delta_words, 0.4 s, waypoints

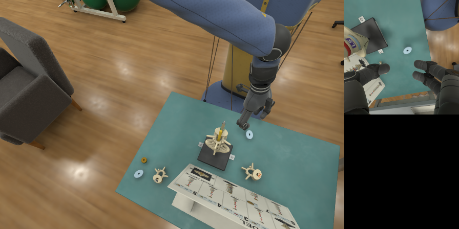R 248 702 344, 10 98 -18, 77 4 64, 55, tips 0 -39 164, 15 38 165, -15 38 165. Base. Camera 871, -10 87 49, 99 11 0

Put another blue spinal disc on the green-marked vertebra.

R right 23 down 56 near 2 tipaway 7 ccw 23 tipleft 5 open 1t500500500i500500500m500500500
